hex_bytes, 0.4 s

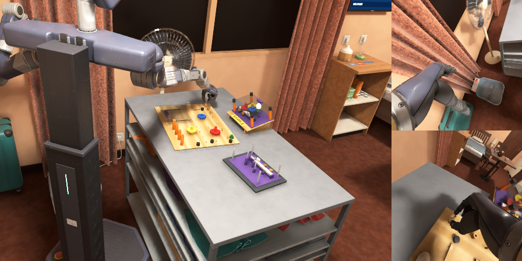R 155 866 1808, -12 97 23, 89 0 45, 8, tips 15 30 125, 15 63 125, 6 44 74, -10 40 66, -21 39 59. L -733 599 1650, 0 100 0, -28 0 -96, 96, tips 15 12 123, 21 -106 124, 4 -106 125, -13 -107 122, -28 -104 102. Base. Camera 924, 5 52 86, 99 -10 0

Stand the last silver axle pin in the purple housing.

7FE7FD7FC800800800FBA7FF8498008027D380C8008008008008008008008008007FC802801800800800000800800800800800800800800800800800800800800800800800800
